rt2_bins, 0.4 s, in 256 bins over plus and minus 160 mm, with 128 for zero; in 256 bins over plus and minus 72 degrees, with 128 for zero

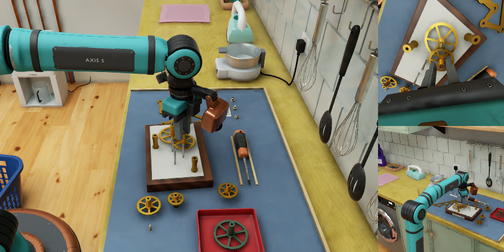R 668 53 88, 0 0 -100, 61 79 0, 23. Camera 654 -714 694, 3 79 -61, 100 -4 1

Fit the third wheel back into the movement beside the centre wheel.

0 127 126 142 128 128 126 202
